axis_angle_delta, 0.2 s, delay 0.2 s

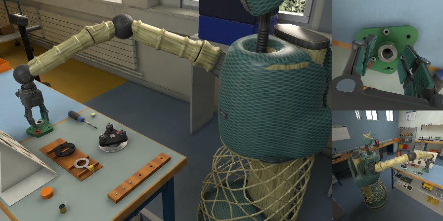R 967 -361 51, 0 0 -100, -87 -49 0, 52. Base. Camera 791 950 805, -28 -80 -53, -94 35 -3

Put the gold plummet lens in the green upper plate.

position: -0.1 0.1 -0.9
base: 0.0 0.0 0.0
